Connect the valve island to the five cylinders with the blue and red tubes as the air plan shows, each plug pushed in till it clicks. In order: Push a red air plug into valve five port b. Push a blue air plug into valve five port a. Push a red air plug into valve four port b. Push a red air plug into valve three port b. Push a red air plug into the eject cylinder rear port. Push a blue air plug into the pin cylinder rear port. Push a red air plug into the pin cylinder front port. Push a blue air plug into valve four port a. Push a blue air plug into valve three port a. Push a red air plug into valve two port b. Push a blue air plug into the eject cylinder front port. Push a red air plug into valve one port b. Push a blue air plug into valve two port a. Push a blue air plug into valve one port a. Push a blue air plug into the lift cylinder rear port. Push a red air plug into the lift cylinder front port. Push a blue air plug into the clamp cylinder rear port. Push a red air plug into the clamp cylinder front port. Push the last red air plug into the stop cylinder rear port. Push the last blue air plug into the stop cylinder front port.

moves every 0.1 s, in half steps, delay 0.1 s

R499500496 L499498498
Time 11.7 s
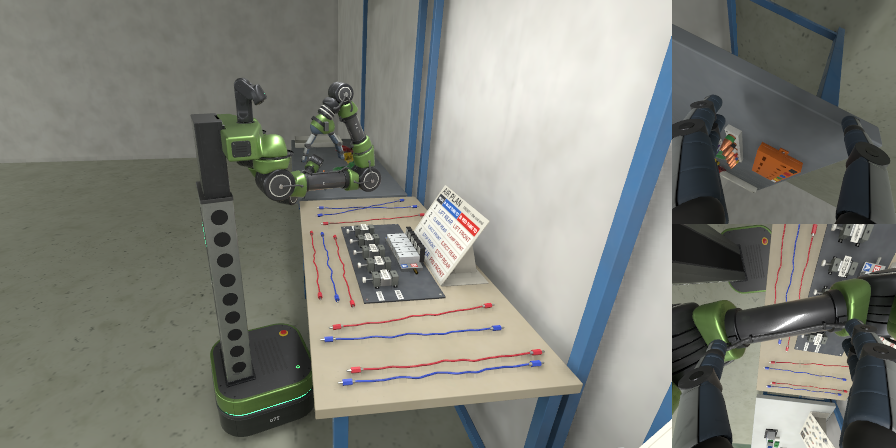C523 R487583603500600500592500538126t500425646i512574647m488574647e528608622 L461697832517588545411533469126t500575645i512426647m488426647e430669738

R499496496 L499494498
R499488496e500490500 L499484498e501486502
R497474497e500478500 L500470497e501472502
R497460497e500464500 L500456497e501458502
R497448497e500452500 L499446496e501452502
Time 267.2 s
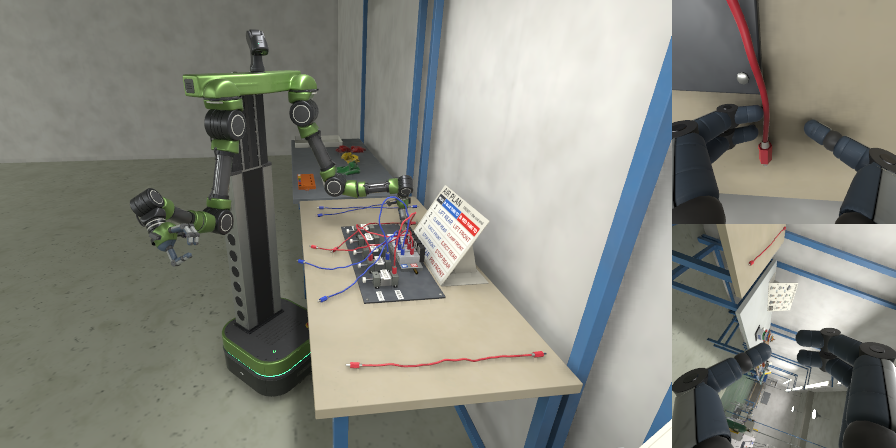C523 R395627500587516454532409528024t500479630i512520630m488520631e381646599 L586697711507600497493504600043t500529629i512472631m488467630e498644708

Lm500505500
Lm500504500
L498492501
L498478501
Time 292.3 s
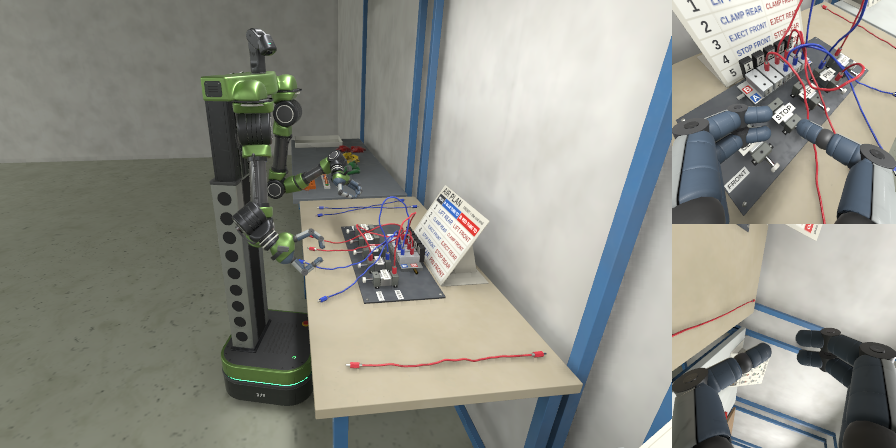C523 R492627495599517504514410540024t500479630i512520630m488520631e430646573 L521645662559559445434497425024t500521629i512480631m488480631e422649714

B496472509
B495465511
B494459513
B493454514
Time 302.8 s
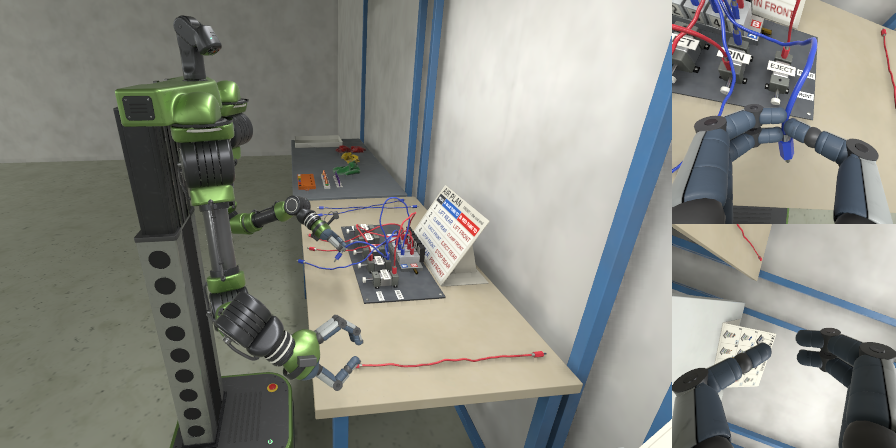C523 R514627397594516530502409542024t500479630i512520630m488520631e433646456 L509657558573568502517484403000t500509629i512494630m488492630e387649599

L537492524510514460500m500508495
L540500519513514460500t500490493i500508495
L547510515514512461500m500509495
L554516511516510460500t500489493
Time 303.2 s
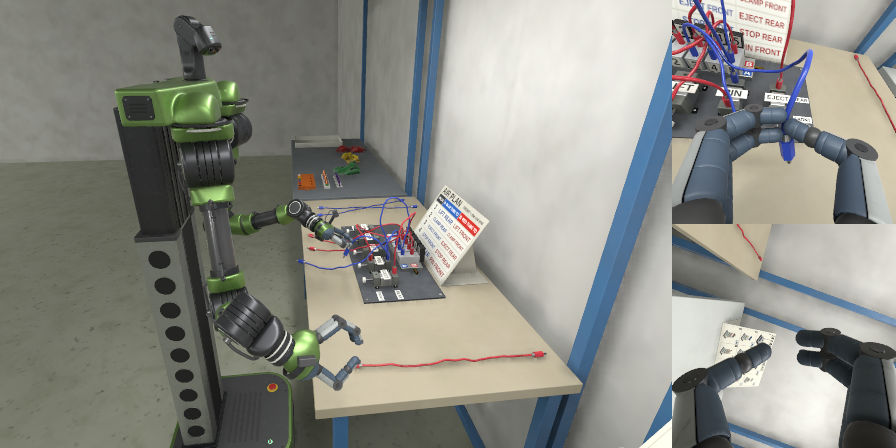C523 R514627397594516530502409542024t500479630i512520630m488520631e433646456 L516655562587549498504488401000t500508628i512494630m488492630e384648598

L558526509514508461500
L559530504516506463500i500509495
L560534499517506464500
L559536494518506466500t500488492i500510494m500510494
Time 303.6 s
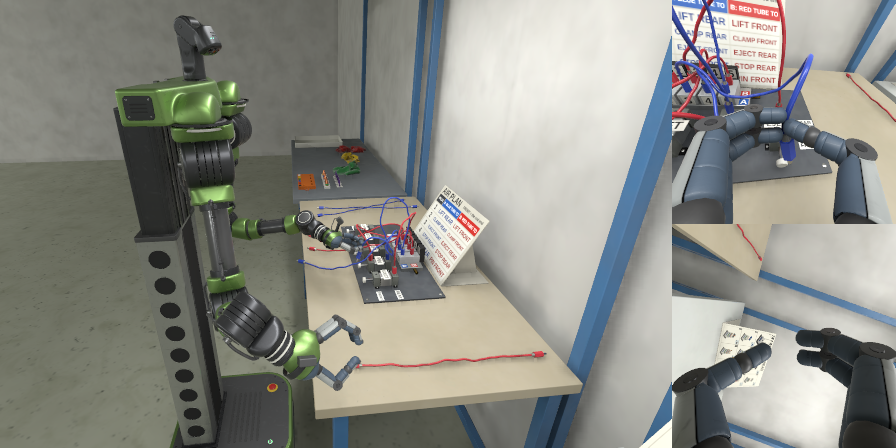C523 R514627397594516530502409542024t500479630i512520630m488520631e433646456 L527659564596527496497497400000t500508628i512494630m488492630e388649596

L550532494516504470500
L540524494513502475500t500487491i500510494m500511494
L527516495510502484500
L517512498506502489500
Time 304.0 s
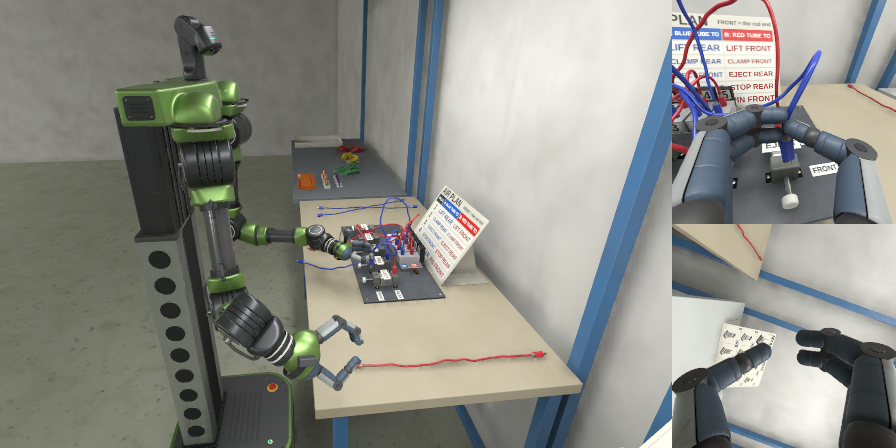C523 R514627397594516530502409542024t500479630i512520630m488520631e433646456 L537664562599509495494508400000t500508628i512495630m488492630e397651595

L510506499505502493500
hold
L500500500502500499500
hold
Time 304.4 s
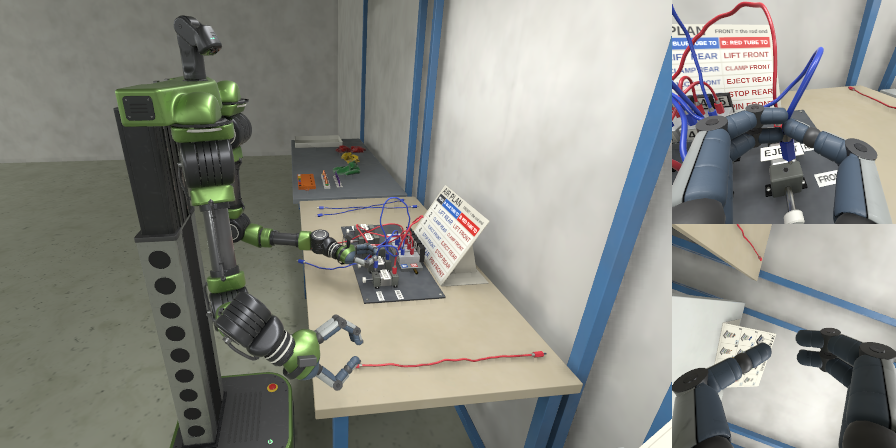C523 R514627397594516530502409542024t500479630i512520630m488520631e433646456 L539666562600504494494512401000t500508628i512495630m488493630e400651594

hold
hold
L498500501502500499500
L498510501512500492500
L497520503521500487500
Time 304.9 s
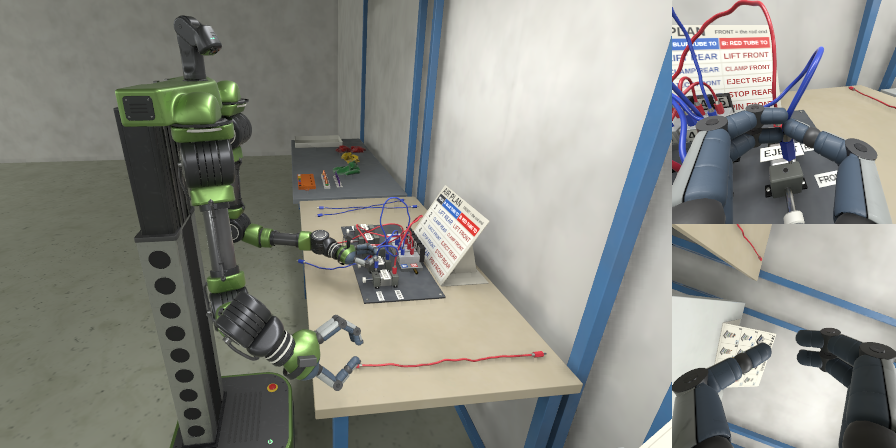C523 R514627397594516530502409542024t500479630i512520630m488520631e433646456 L539666561600504495494512401000t500508628i512495630m488493630e400651594

L497520503519500489500
L497514503
L498510501
L498512501
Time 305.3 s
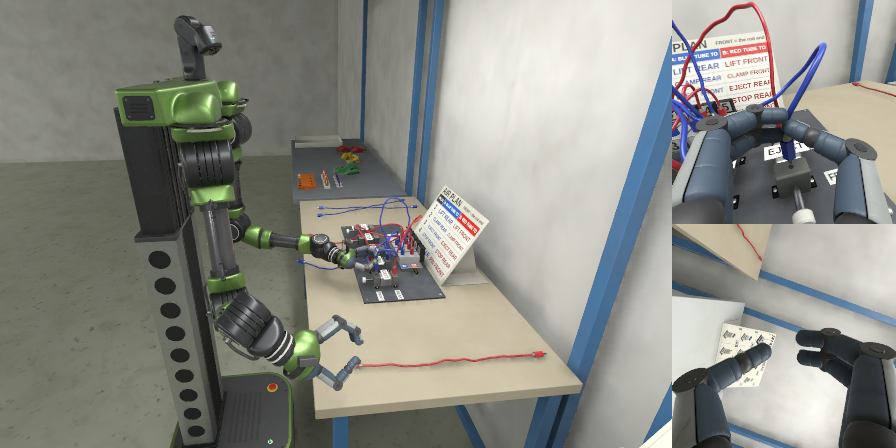C523 R514627397594516530502409542024t500479630i512520630m488520631e433646456 L539669562600498495495523403000t500508628i512495630m488493630e400651594

L498514501
L498514501
hold
L497504503
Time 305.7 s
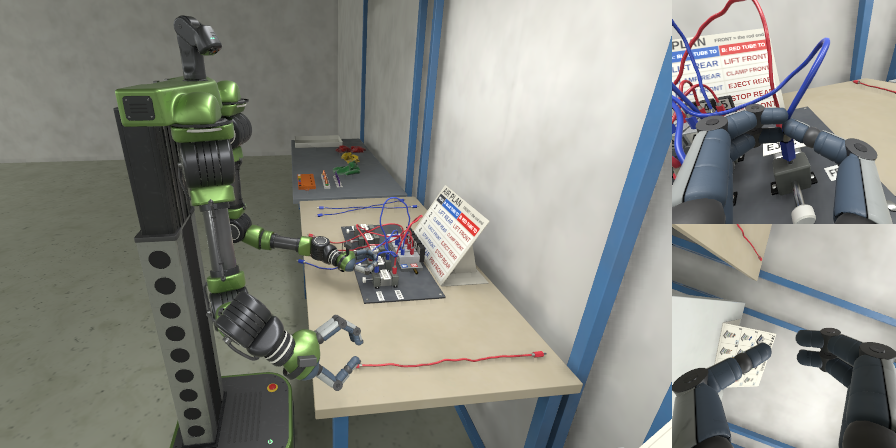C523 R514627397594516530502409542024t500479630i512520630m488520631e433646456 L539671561600498495495523403000t500508628i512495630m488493630e401651594

hold
hold
L497510503499500498500
L497516503497500497500
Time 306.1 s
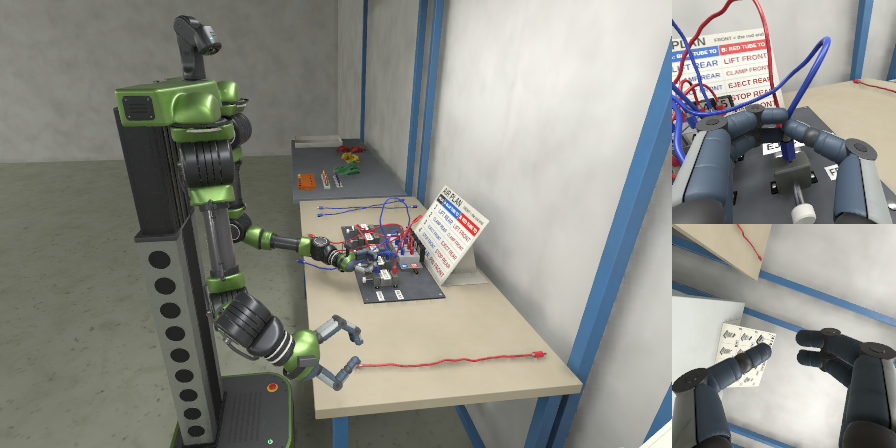C523 R514627397594516530502409542024t500479630i512520630m488520631e433646456 L539672561600498495495523403000t500508628i512495630m488493630e401651594

L497520503
L497522503
L497524503
L497526503
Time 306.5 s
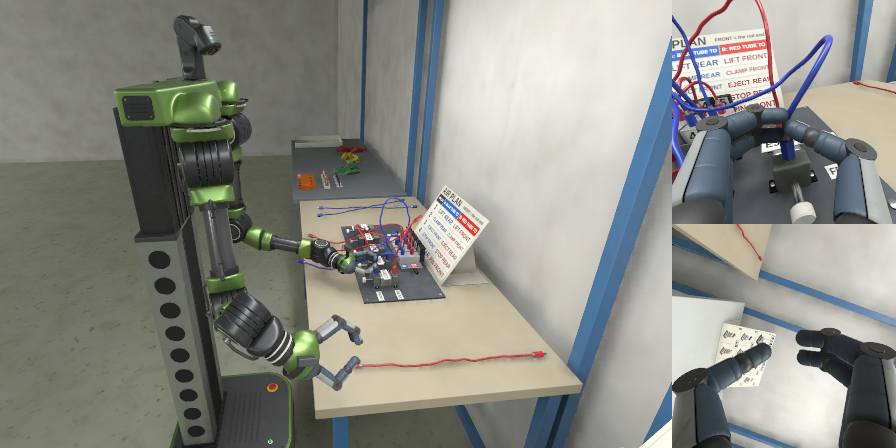C523 R513627397594516530502409542024t500479630i512520630m488520631e433646456 L539673561600496495496522403000t500508628i512495630m488493630e402651594

L497524503
L497516503
L497508503
L497500503
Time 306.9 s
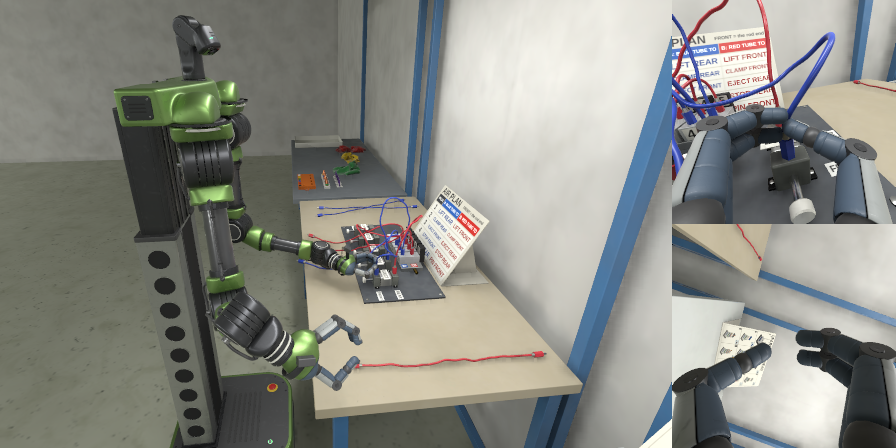C523 R513627397594516530502409542024t500479630i512520630m488520631e433646456 L539675561600496495496522403000t500507628i512495630m488492630e402651594

L497494503
L497490503
L497490503
Lt500489492i500508495m500509495
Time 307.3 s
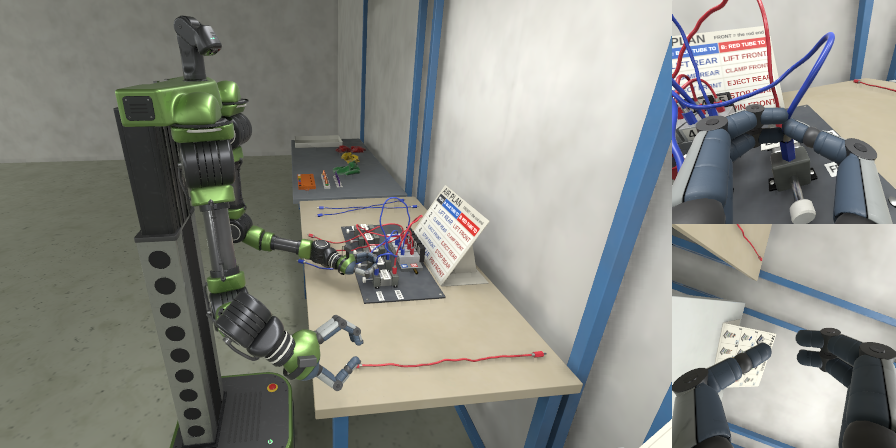C523 R514628397594516530502409542024t500479630i512520630m488520631e433646456 L540674561600497495495522403000t500508628i512495630m488493630e401651594

Li500509495m500510495
Lt500487491i500510494m500510494
hold
L496496501t500488491i500509494
L494496502t500493494i500504496m500505496
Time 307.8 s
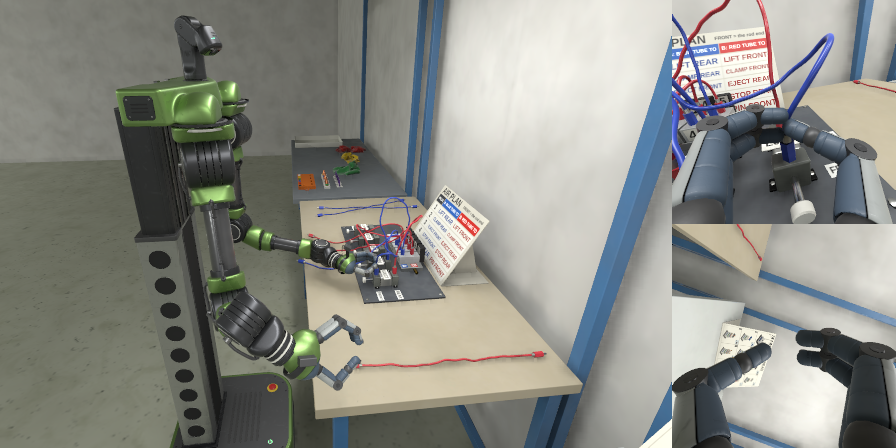C523 R514627397594516530502409542024t500479630i512520630m488520631e433646456 L539673562600497495495522403000t500508628i512495630m488493630e401651594

L491496502t500502499i500495500m500497500
L489496502t500509501i500489501m500491501
L486496502t500510501i500488501m500490501
L479496503t500509502
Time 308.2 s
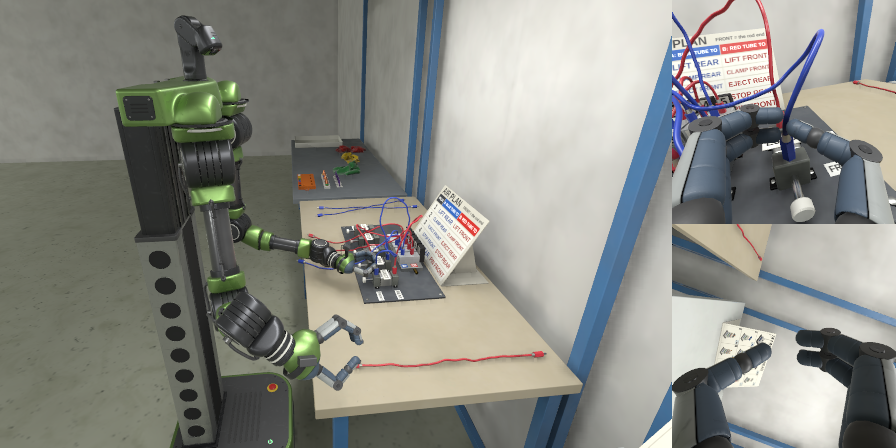C523 R514627397594516530502409542024t500479630i512520630m488520631e433646456 L538673562600496495496522403008t500513629i512489630m488489630e400651594

L469496503498500501500t500504501i500496501
L454486505495504510500t500504500i500496500m500496500
L444476506489506518500t500502500i500497500
L438464508485508526500i500498500
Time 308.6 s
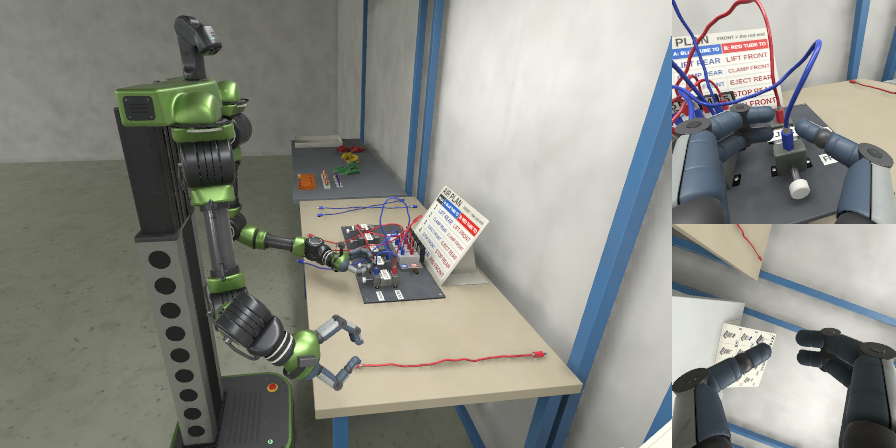C523 R514627397594516530502409542024t500479630i512520630m488520631e433646456 L532671562600500493494520402021t500520630i512482630m488482630e395651595

L437460507485510531500
L441454506486510536500
L446454502486508539500
L452452499486506539500
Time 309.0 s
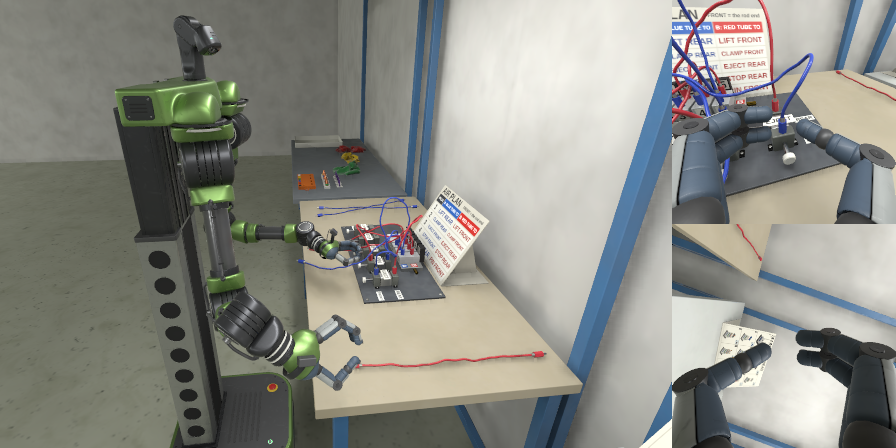C523 R514627397594516530502409542024t500479630i512520630m488520631e433646456 L522664562597519487485509402023t500521630i512480630m488481630e385649595

L455454494487504540500
L458452491488504542500
L461452489488504542500
L463450487488504542500
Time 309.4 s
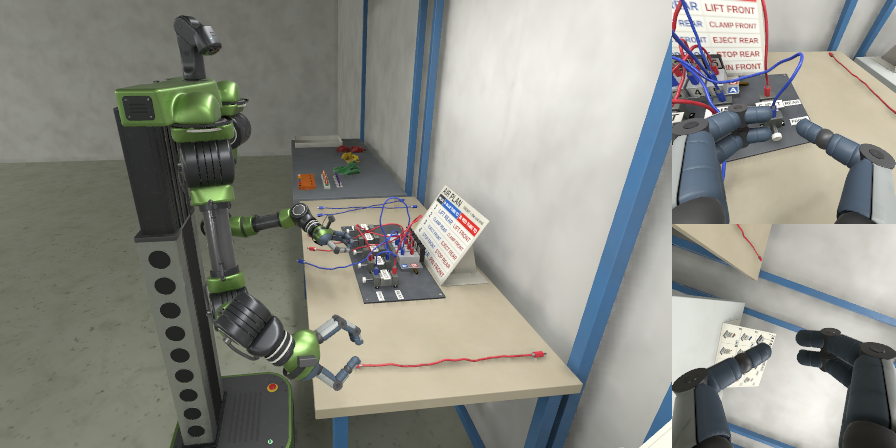C523 R514627397594516530502409542024t500479630i512520630m488520631e433646456 L514657561589541482481497402023t500521630i512480630m488480630e382648595

L464450486490502540500
L466452485490502538500
L470458484492502533500
L475466487494502526500
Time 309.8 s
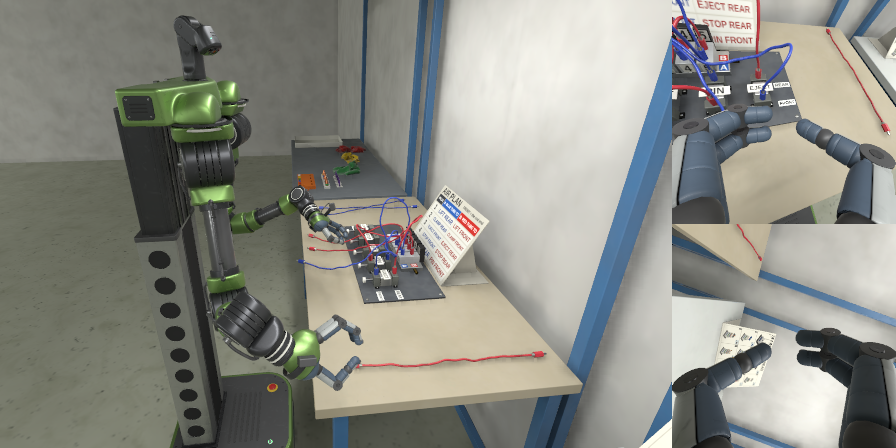C523 R514627397594516530502409542024t500479630i512520630m488520631e433646456 L507648558577560477482486403023t500521630i512480630m488480630e387649595

L482474492496500520500
L487486498
hold
hold
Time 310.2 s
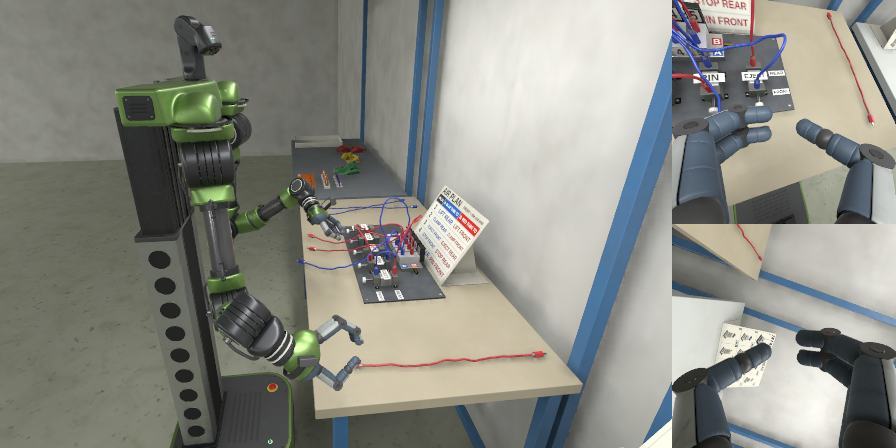C523 R514627397594516530502409542024t500479630i512520630m488520631e433646456 L504645556569568476484482403023t500521630i512480630m488480630e392650594

hold
B500500499
B500500492
B500501480
B500501466
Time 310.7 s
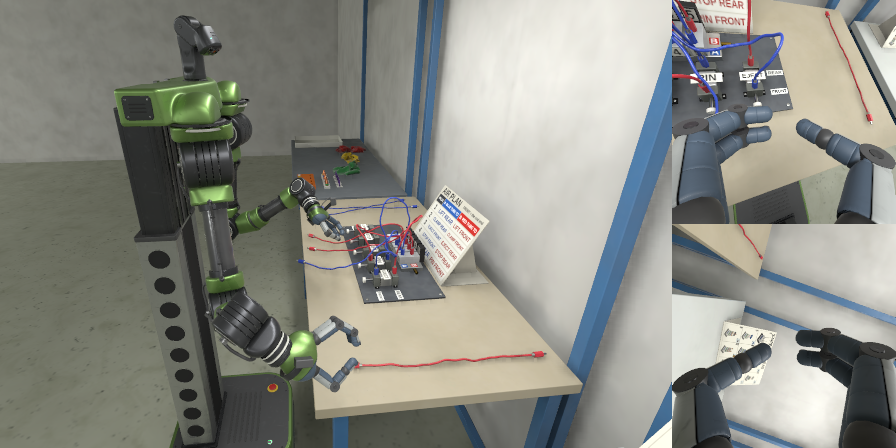C523 R511627395594516529503409542024t500479630i512520630m488520631e432646456 L505645554569568475482482403023t500521630i512480630m488480630e393650594

B499501453
B499501442
B499502434
B499502430
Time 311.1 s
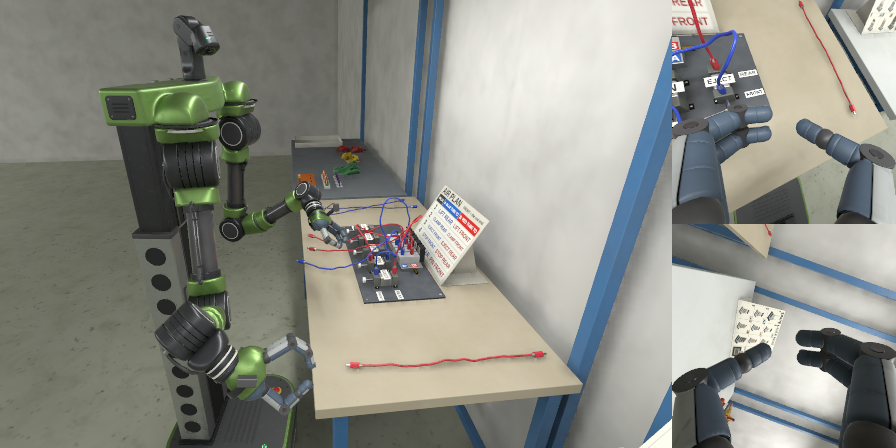C523 R488627379598516514509409541024t500479630i512520630m488520631e420646452 L506645538564568464467482407023t500521630i512480630m488480630e401650595

B499502428
B500502429
B500502434
B499501442
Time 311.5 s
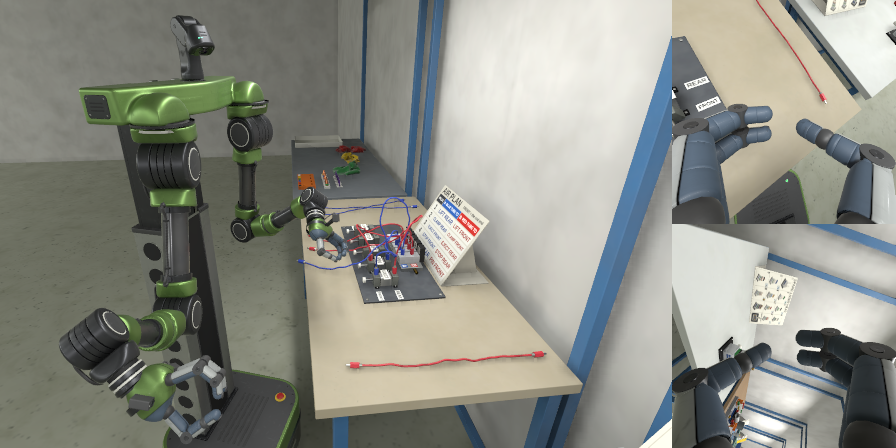C523 R451627363598516492518409538024t500479630i512520630m488520631e401646449 L503645514555568451448482416023t500521630i512480630m488480630e413650593

B499501453
B500501465
B500501479
hold
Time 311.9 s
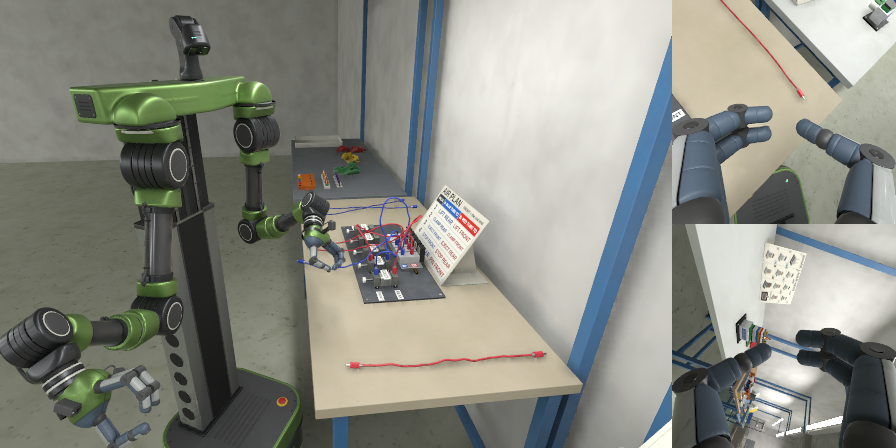C523 R428627358597516480523409536024t500479630i512520630m488520631e388646449 L499645501548568445438482424023t500521630i512480630m488480630e421650590

hold
hold
hold
hold
L508506488504496507500
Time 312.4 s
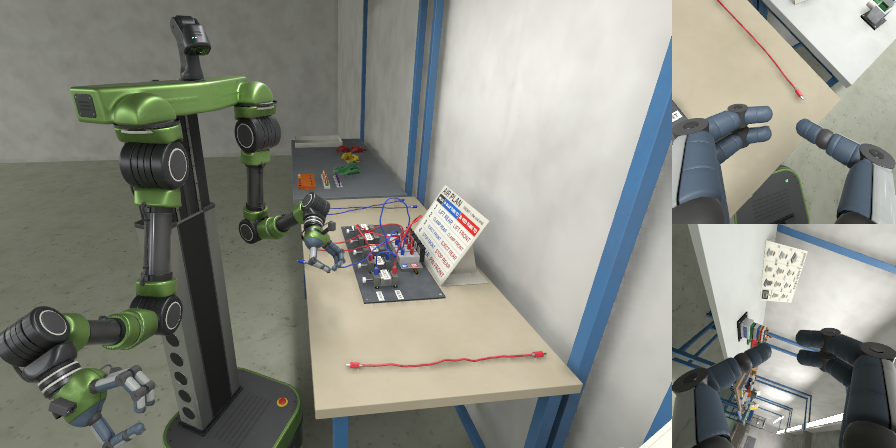C523 R427627358596516479523409536024t500479630i512520630m488520631e387646449 L499645500548568444437482424023t500521630i512480630m488480630e421650589

L521516472509490513500
L535526452514486522500
L541530438517482525500
L544532428519478528500
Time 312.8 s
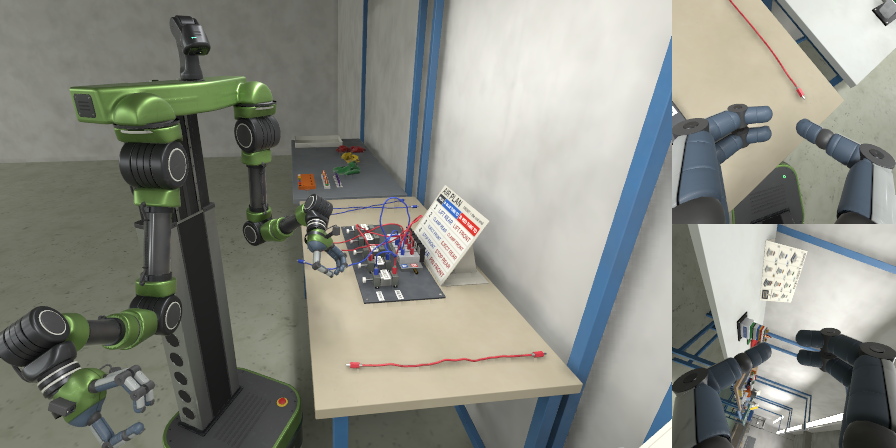C523 R427627358596516479523409536024t500479630i512520630m488520631e387646449 L502648496545574450442482420023t500521630i512480630m488480630e428651585

L542532427520478530500
L541532428520478530500
L539532429520478530500
L538534430522478529500
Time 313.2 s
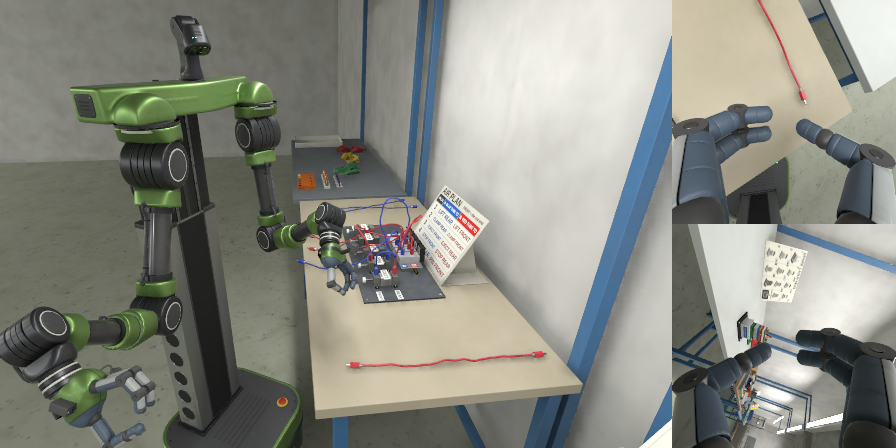C523 R428627358596516479523409536024t500479630i512520630m488520631e387646449 L510654483536587466457483411023t500521630i512480630m488480630e443650571

L536534432521478527500
L533538434519478528500
L530544437519478528500
L527552442519476528500
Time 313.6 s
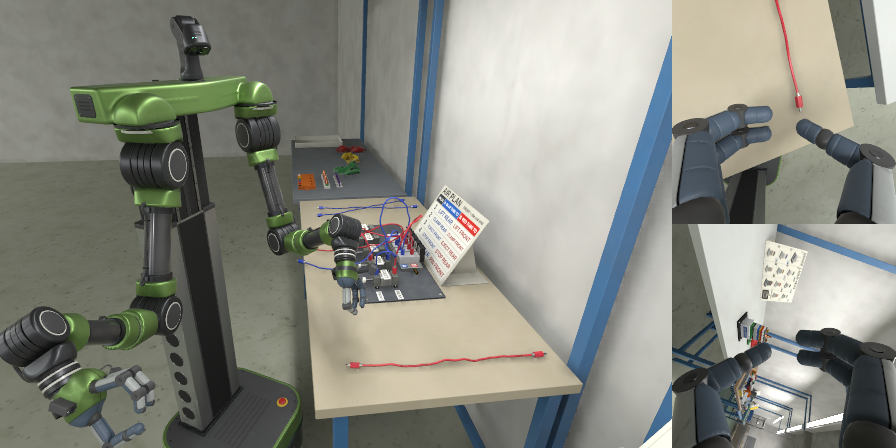C523 R428627358596516479523409536024t500479630i512520630m488520631e387646449 L517661470523596482472489404023t500521630i512480630m488480630e456645556

L525558449519476528500
L519562457517478525500
L514562467514480522500
L507552478512484516500
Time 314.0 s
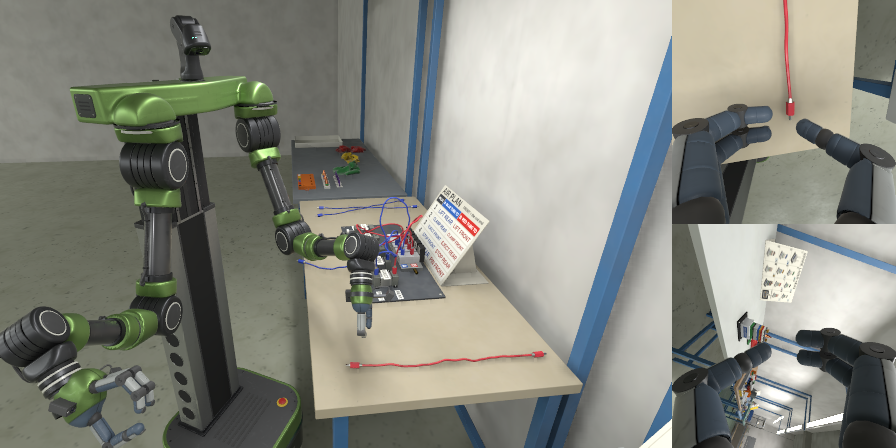C523 R427627358596516479523409536024t500479630i512520630m488520631e387646449 L521672461507600497488498401023t500521630i512480630m488480630e465638544

L504538489508488512500
L502520496
L500510500
L500500503500500500500
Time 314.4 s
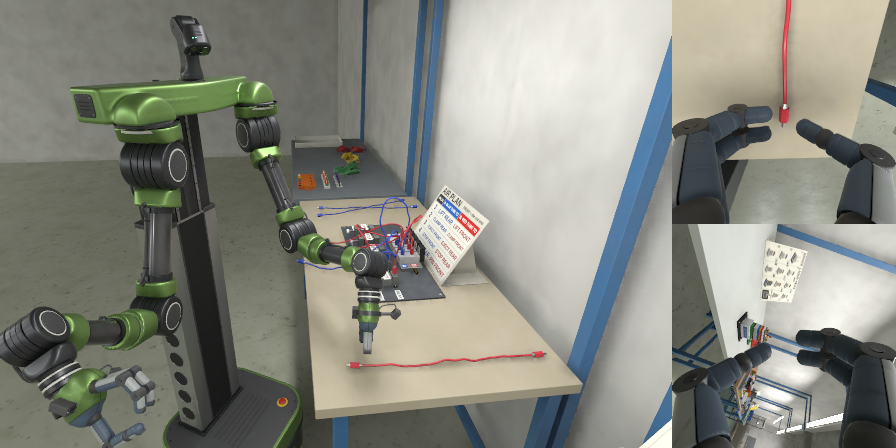C523 R428627358596516479523409536024t500479630i512520630m488520631e387646449 L522680457498600503496503400023t500521630i512480630m488480630e468634539

hold
hold
L500524503498500501500t500497500i500503500m500503500
L501550502500498503500t500498499i500501500m500501500
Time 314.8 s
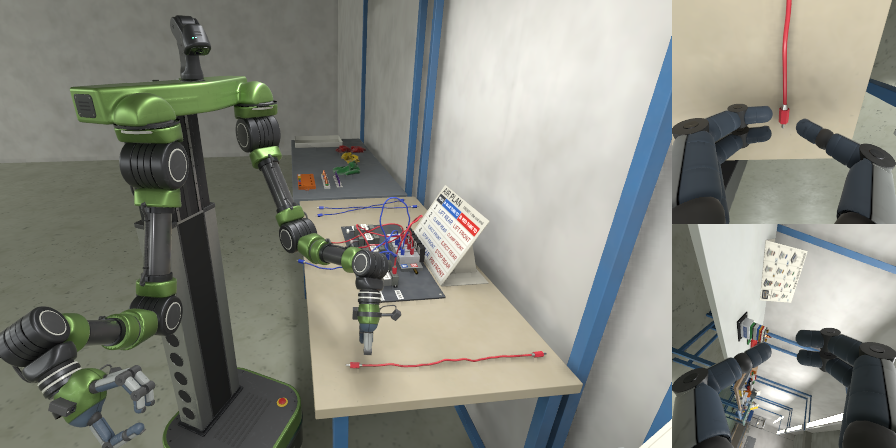C523 R427627358596516479523409536024t500479630i512520630m488520631e387646449 L522680457498600503496503400023t500521630i512480630m488481630e469633539

L500568503500496506500t500497500i500503500m500503500
L500568503t500497499
L500562503t500499500
L498550504t500498499i500502499m500502499
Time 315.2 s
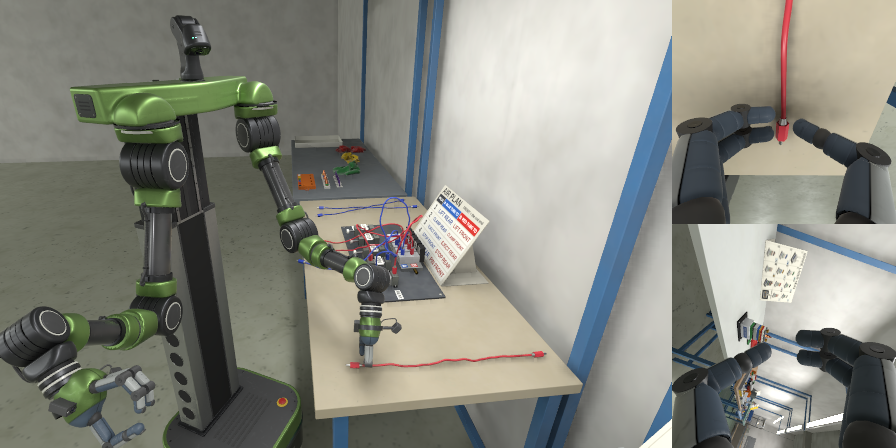C523 R428627358596516479523409536024t500479630i512520630m488520631e387646449 L522692457495600504498503400017t500517629i512483630m488483630e469633539

L497532503t500497500i500503500m500503500
L497518503t500496500i500505500m500504500
L498508501t500496501m500504501
Lt500496501i500505501m500504501
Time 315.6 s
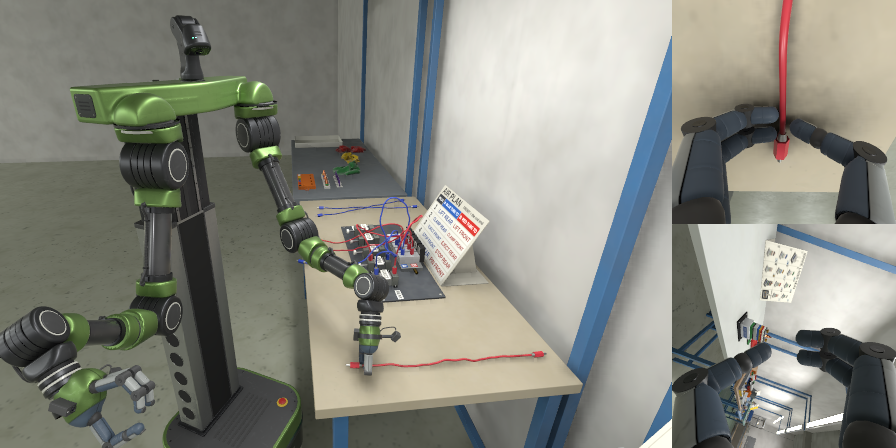C523 R427627358596516479523409536024t500479630i512520630m488520631e387646449 L522698457495600503498503400010t500514629i512487630m488487630e469633539

Lt500496501i500505500m500505500
Lt500496501i500505500m500505500
Lt500496501i500506500m500506500
Lt500501500m500500499
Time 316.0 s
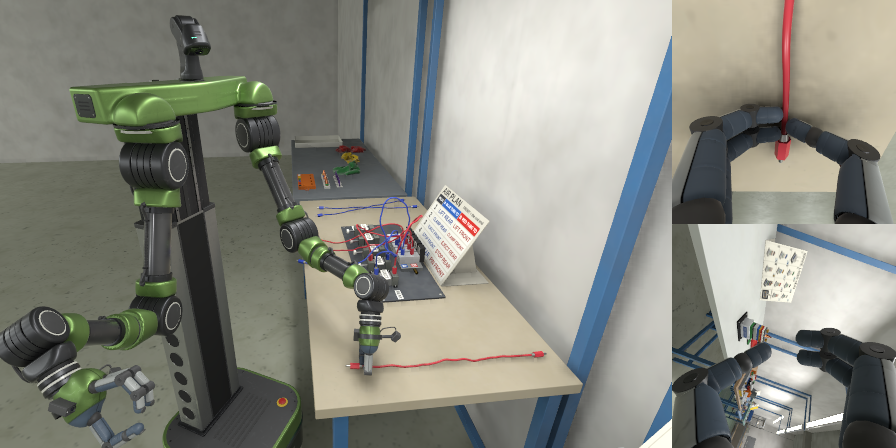C523 R427627358596516479523409536024t500479630i512520630m488520631e387646449 L522698457495600503498503400003t500510630i512491631m488490631e469633539

Lt500499500i500502499m500502499
L500504506t500495497i500504497m500504497
L498492504t500492496i500505496m500507497
L498478504t500491495i500507496m500508496
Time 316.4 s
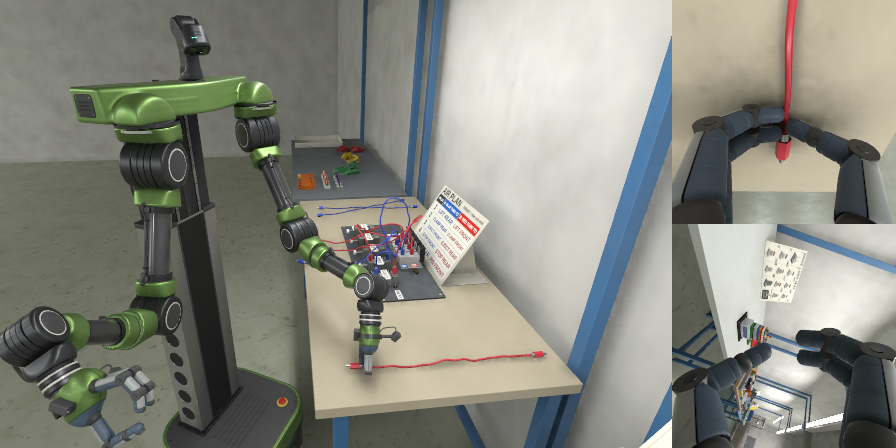C523 R427627358596516479523409536024t500479630i512520630m488520631e387646450 L522698457495600503498503400002t500511629i512492632m488491631e469633539

L498456504t500491495
L497442503
L497454503
L498474501
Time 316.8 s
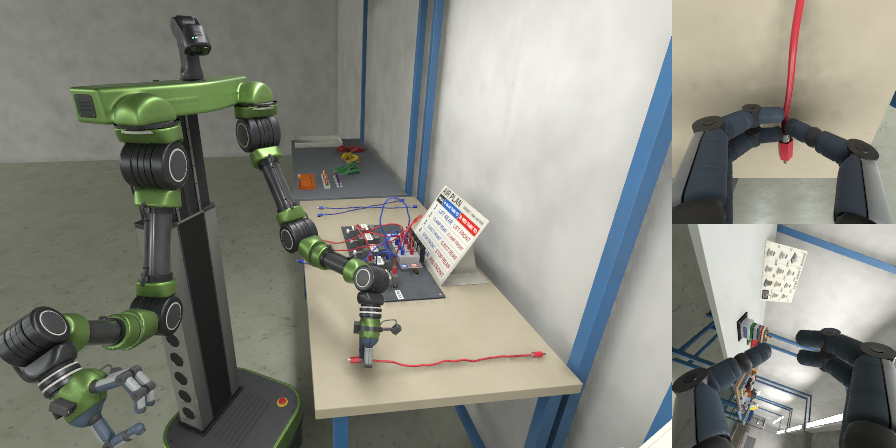C523 R428627358596516479523409536024t500479630i512520630m488520631e387646449 L522690457495600503498503400001t500510629i512492631m488492631e469633539

L500492503
hold
hold
hold
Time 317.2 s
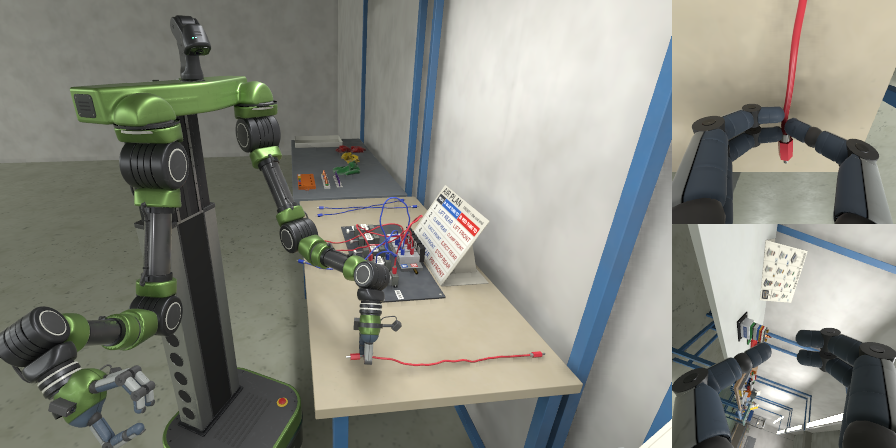C523 R428627358596516479523409536024t500479630i512520630m488520631e387646449 L522689457495600503498503400001t500510629i512492631m488492631e469633539

L500466500497504497500
L500430494496510493500
L499396493494516490500
L499380493494518487500
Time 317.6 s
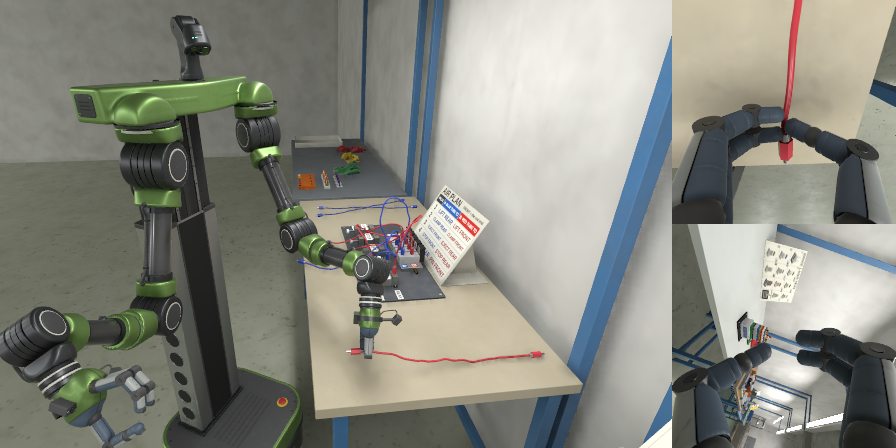C523 R428627358596516479523409536024t500479630i512520630m488520631e387646449 L523682456498600502494502400001t500510629i512492631m488492631e469633539

L499370496493520485500
L499366496493520485500
L499366498490520485500
L497368500490518485500
